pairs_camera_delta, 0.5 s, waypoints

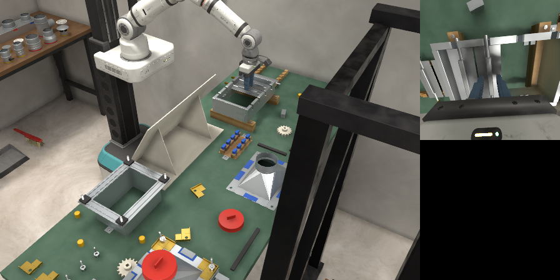R 174 -245 1753, 1 77 64, -54 54 -64, 28. Base. Camera 1051, -1 -77 -64

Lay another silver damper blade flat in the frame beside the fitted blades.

position x=+35 y=-71 z=+31
